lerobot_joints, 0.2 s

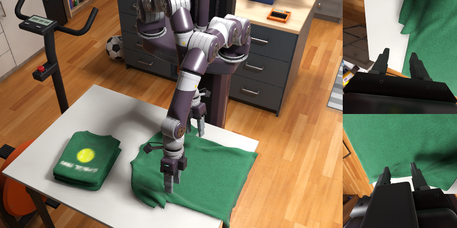R joints -50 51 7 103 -64 1 119, 363 170 911, 21 23 -95, -6 -97 -25, 50. L joints -1 65 2 72 -16 25 108, 631 211 917, 28 12 -95, -96 -4 -29, 50. Torso joints 790. Base. Camera 1300 578 1984, -63 -35 -69, -47 88 -1
{"right_j1.pos": -50.5, "right_j2.pos": 50.7, "right_j3.pos": 7.4, "right_j4.pos": 102.9, "right_j5.pos": -63.6, "right_j6.pos": 1.2, "right_j7.pos": 119.2, "right_grip.pos": 53, "left_j1.pos": -0.5, "left_j2.pos": 64.7, "left_j3.pos": 1.8, "left_j4.pos": 72.4, "left_j5.pos": -16.2, "left_j6.pos": 25.5, "left_j7.pos": 107.5, "left_grip.pos": 53, "t1.pos": 790.2, "forward.pos": 0.0, "left.pos": 0.0, "turn_left.pos": 0.0}

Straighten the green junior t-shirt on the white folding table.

{"right_j1.pos": -49.0, "right_j2.pos": 56.0, "right_j3.pos": -5.1, "right_j4.pos": 112.4, "right_j5.pos": -57.7, "right_j6.pos": 1.8, "right_j7.pos": 113.7, "right_grip.pos": 53, "left_j1.pos": -3.0, "left_j2.pos": 64.7, "left_j3.pos": 1.7, "left_j4.pos": 72.2, "left_j5.pos": -17.9, "left_j6.pos": 26.2, "left_j7.pos": 102.4, "left_grip.pos": 53, "t1.pos": 790.2, "forward.pos": 0.0, "left.pos": 0.0, "turn_left.pos": 0.0}
